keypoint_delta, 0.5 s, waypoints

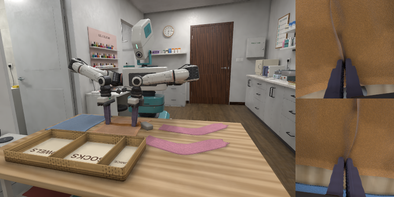R -258 341 1026, 0 100 0, -31 0 -95, 6. L -91 340 970, -12 99 3, 31 0 95, 6. Base. Camera 1137, -1 19 98, 100 3 0

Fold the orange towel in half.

R496400510498500496502500506 L501401508501500496504500507 B500500500
